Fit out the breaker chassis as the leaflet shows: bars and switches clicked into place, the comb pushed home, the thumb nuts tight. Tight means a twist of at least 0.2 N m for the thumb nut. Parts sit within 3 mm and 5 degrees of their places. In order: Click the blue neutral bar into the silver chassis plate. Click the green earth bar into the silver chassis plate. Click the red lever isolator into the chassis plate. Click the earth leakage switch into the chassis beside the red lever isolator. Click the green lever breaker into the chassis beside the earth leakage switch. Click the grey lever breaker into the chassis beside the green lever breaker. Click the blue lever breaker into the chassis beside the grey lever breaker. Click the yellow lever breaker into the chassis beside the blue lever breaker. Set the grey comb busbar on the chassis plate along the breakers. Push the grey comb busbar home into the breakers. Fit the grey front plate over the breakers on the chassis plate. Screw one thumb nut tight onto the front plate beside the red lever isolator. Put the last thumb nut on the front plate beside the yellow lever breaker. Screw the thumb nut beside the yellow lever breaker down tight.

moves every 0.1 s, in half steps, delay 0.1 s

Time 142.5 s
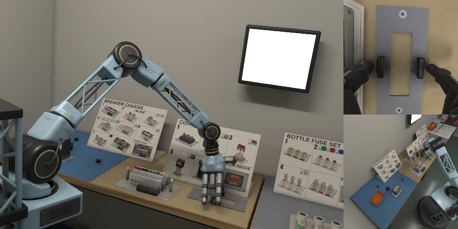C513 R566663588525596489465498406105t500435676i530625657m500563678r470622660e455529584

R501508498t500511500m500489500r500503497
Rm500495500
Rt500498500m500499500
Rt500508500i500496503m500478498r500502498
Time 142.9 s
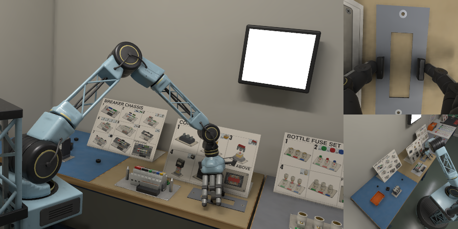C513 R566664587526596489466499406091t500442676i530625657m500556678r470621660e455529584

Rt500524498i500493506m500455491r500498501
Rt500538494i500493506m500441482r500495504
Ri500492506m500445483r500493505
Rt500543491i500492506m500442480r500495504
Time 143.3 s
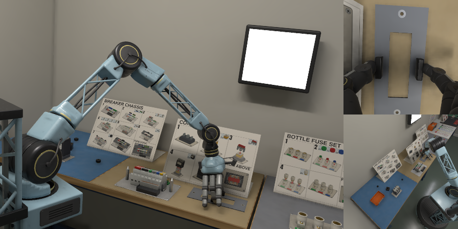C513 R566664587526596489466499406087t500441676i530619662m500551678r470614666e455529584

Rt500543492i500492506r500497502
Rt500542492i500492505r500499500
R500496500t500539493i500492505m500444482
R498474501i500492505m500445483r500501499
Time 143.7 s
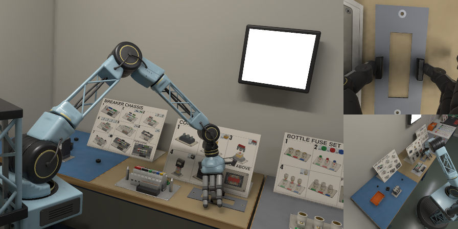C513 R566664587526596489466499406086t500442675i530611668m500552678r470607671e455529584

R493448502t500538494i500492505
R472426505i500492505m500446484
R448420509500502500500t500537494i500494503
R425424515
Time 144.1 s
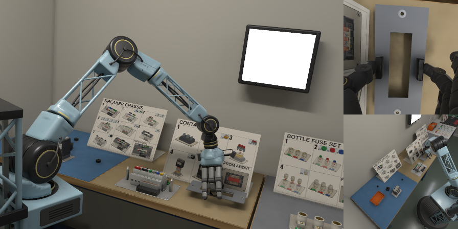C513 R563653588526596489466499406087t500442675i530600674m500552678r470603673e450524582

R416432519
R412442520i500498501
R408450519499502502500
R402462519
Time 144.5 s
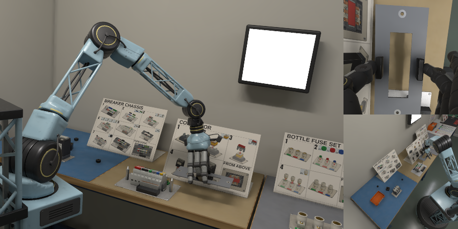C513 R546639592526596489465499406087t500442675i530597676m500552678r470603673e433513579

R399474520
R397490522498502501500
R394504523
R394510523
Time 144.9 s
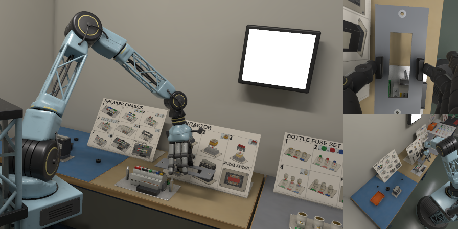C513 R525635596526596489464499407087t500442675i530596676m500552678r470603673e416505575

R394510523499502502500
R395508521t500540493i500499500m500445483e435484480
R397508522500502500500t500541492m500443481e437484479
R410508519t500542492m500442480e445490483
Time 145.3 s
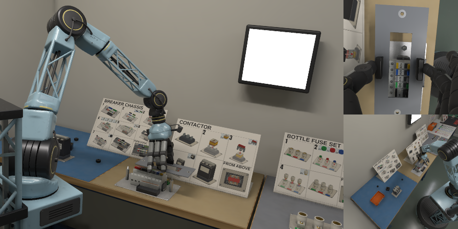C513 R503637601526596488463499407087t500442676i530595676m500552678r470603673e402502572

R425510515
R451514512m500441480
R471516507499502502500
R487512501
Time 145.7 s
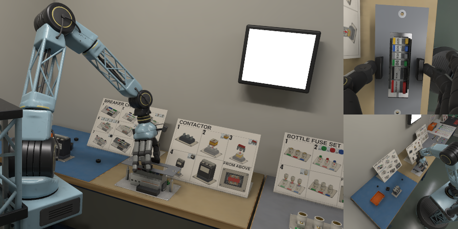C513 R490639603526596488463499407086t500442676i530595676m500552678r470603673e392500570

hold
hold
hold
hold
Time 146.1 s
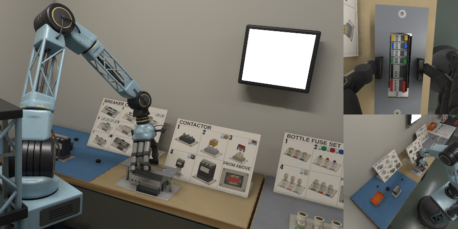C513 R489640603526596488462499407086t500442676i530595676m500552678r470603673e391501570

R502504501500498500500
R502508501
R502512499500498500500
R501512498
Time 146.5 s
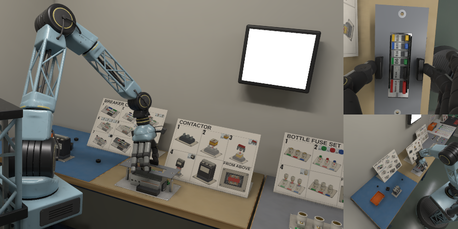C513 R489641603526596488463498407086t500442676i530595676m500552678r470603673e392501571

R501510498
R500510500
R500510500
R500512500
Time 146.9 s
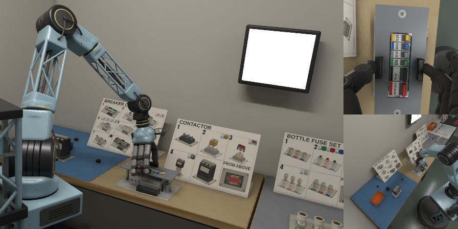C513 R489644603526596488463498407086t500442676i530595676m500552678r470603673e392502572

R500512500
R500510500
R500510500
R500510500
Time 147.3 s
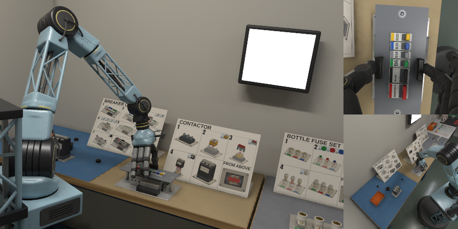C513 R489647603526596488463498407086t500442676i530595676m500552678r470603673e393503574

R500512500
R500512500
R500510500
hold
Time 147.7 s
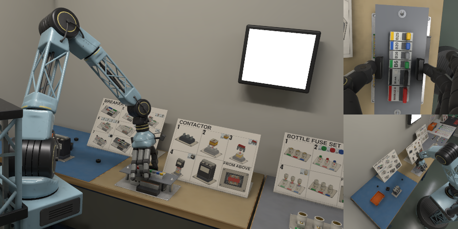C513 R489649603526596488463498407086t500442676i530595676m500552678r470603673e394504576

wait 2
R500502500t500530496m500457490r500503498
Rt500509500m500487499r500501499
Rt500499500m500500501r500501500
hold
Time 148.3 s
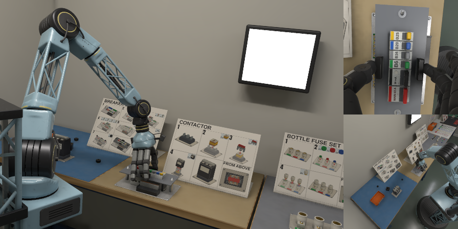C513 R489650603526596488463498407088t500441676i530595676m500553678r470601675e394504576

Rt500499500m500499500
Rt500499500m500499500
Rt500496500i500504498m500503499r500502499
Rt500492501i500514493m500510500r500510494
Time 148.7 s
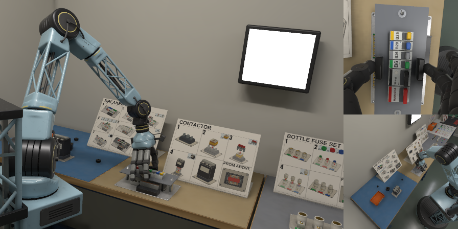C513 R489650603526596488463498407092t500439675i530595676m500555678r470604673e394504576

Rt500489500i500517491m500513499r500512492
Rt500493500i500516490m500508500r500513491
R500496500t500498500i500515490r500507494
R500490500i500513490r500506495
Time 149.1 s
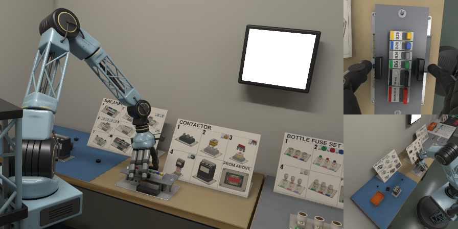C513 R489650603526596488463498407113t500430676i530612667m500566678r470616665e394504576

R500482500t500503500i500510492m500499500r500505496
R501474498i500506495r500507494
R500470500r500505496
R500470500t500501500r500505496
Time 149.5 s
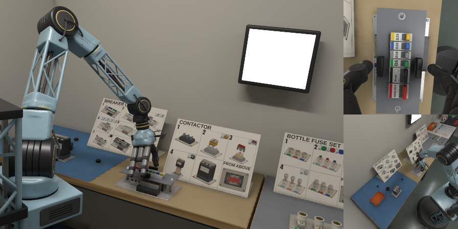C513 R489646603526596488463499407110t500432676i530624658m500565678r470619662e393503574

R500476500r500505496
Rr500505496
R501496498
R502500501
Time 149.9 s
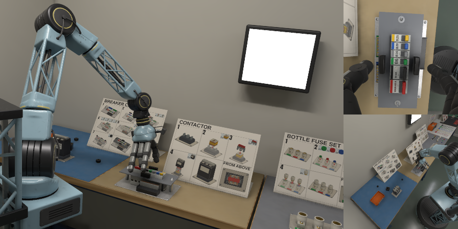C513 R489642603526596488463499407109t500433676i530625657m500565678r470624658e392501571

Rr500502498
R498498501500498500500t500502500m500497500r500502498
R491488512501490502500t500505500m500494500
R481480524503482505500t500509500m500491500
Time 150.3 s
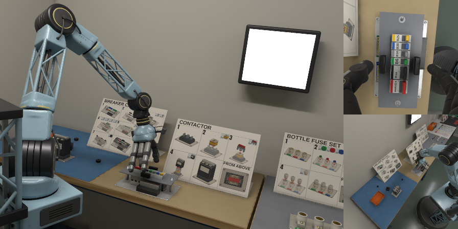C513 R489641604526596489464498407107t500433676i530625657m500564678r470623659e392501571

R467480537505472505500t500511500m500489500
R454486546505466505500t500509500m500488500
R447490552507462504500t500507500m500495500
R448494554507462504500t500505500m500495500
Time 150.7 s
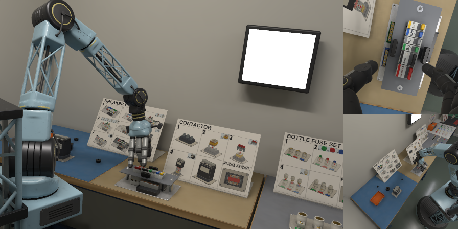C513 R481638612524597497484500401085t500443676i530625657m500552678r470622659e392497564

R448496554507462504500t500506500
R448496554508460502500t500506500i500498501m500482499r500501499
R446496554508460502500t500501500i500500499m500499500r500502498
R446496554508462500500t500501500i500501499m500499500
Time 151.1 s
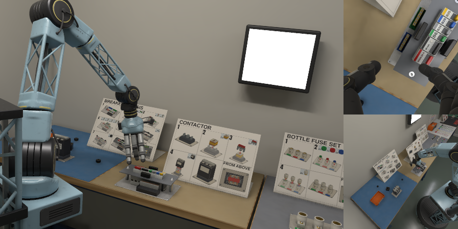C513 R470637624522597508513505401070t500449676i530623658m500542678r470622660e393494558

R445496558508462500500m500508501r500504496
R443496557506462500500t500501500
R445496558504462499500m500503500
R445498558505460497500
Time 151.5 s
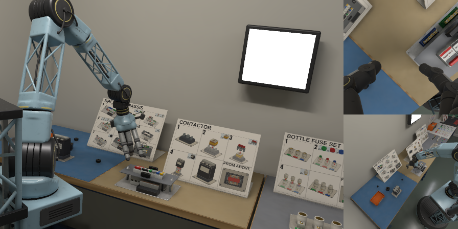C513 R460636634519597516536509407075t500449676i530625656m500547678r470622660e394492554

R443498559505460497500r500505496
R444498560505462497500
R444498560503462497500r500503497
R443500559502462494500
